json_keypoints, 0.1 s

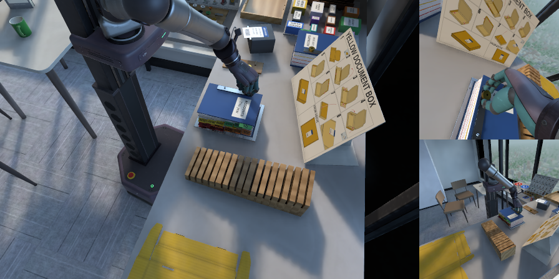R 491 100 108, -1 1 -100, 100 -2 -1, 21, tips 15 26 124, 24 62 125, 6 62 125, -10 40 66, -22 39 60. Base. Camera 708 -597 882, -26 47 -84, 89 45 -2
{"arm": {"points": [491.4, 99.3, 227.6, 470.5, 100.8, 107.8, 511.0, 100.0, 107.5], "thumb": [14.9, 26.5, 124.4], "index": [24.0, 61.8, 125.3], "middle": [6.0, 62.2, 124.8], "ring": [-10.3, 39.9, 65.8], "little": [-21.7, 39.4, 59.9]}, "base": [0.0, 0.0, 0.000]}

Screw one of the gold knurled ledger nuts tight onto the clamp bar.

{"arm": {"points": [491.1, 99.7, 227.0, 481.8, 106.9, 107.1, 498.9, 93.7, 107.0], "thumb": [17.9, 54.5, 114.4], "index": [22.0, 50.8, 120.3], "middle": [6.0, 53.2, 119.8], "ring": [-10.4, 39.9, 62.8], "little": [-20.7, 39.4, 56.9]}, "base": [0.1, -0.1, 0.000]}
